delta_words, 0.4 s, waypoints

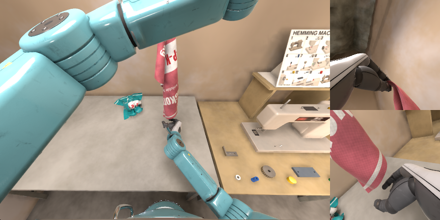R 13 509 402, -57 39 72, 82 19 54, 18, tips 15 24 124, 15 70 125, 6 43 74. L -5 -50 438, -51 32 80, 35 92 -15, 0, tips 11 -41 126, 18 -51 126, 6 -44 66. Base. Head 0 46. Camera 610, 0 72 70, 100 0 0

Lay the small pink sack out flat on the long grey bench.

R left 16 up 34 away 18 tipnear 1 cw 1 open 1t500500500i500499500m500500500 L right 0 open 1t505487497i501509497m500500500 B500500500 E501500
